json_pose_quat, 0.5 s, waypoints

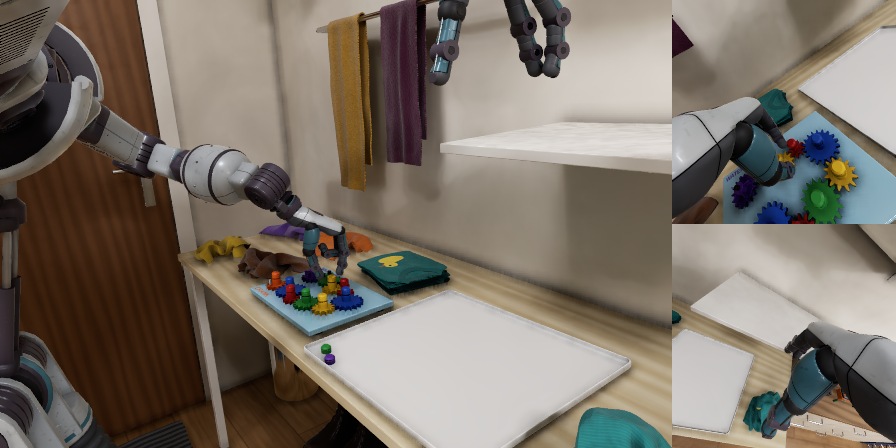R 566 -352 525, 0 0 -100, 100 0 0, 119, tips 21 -14 152, 30 130 154, 6 130 155. L 554 233 90, 1 -8 -100, -100 0 -1, 15, tips 21 -33 153, 23 -83 155, 9 -54 89. Camera 165 -845 518, 35 90 -26, 92 -38 -8
{"right": {"position": [0.566, -0.352, 0.525], "rotation": [0.000, -0.707, -0.707, 0.000], "gripper": 0.119, "thumb": [0.021, -0.014, 0.152], "index": [0.030, 0.130, 0.154], "middle": [0.006, 0.130, 0.155]}, "left": {"position": [0.554, 0.233, 0.090], "rotation": [0.025, 0.706, -0.707, 0.030], "gripper": 0.015, "thumb": [0.021, -0.033, 0.153], "index": [0.023, -0.083, 0.155], "middle": [0.009, -0.054, 0.089]}}

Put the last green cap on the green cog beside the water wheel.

{"left": {"position": [0.481, 0.073, 0.077], "rotation": [0.033, 0.455, -0.890, 0.017], "gripper": 0.016, "middle": [0.009, -0.055, 0.092]}}
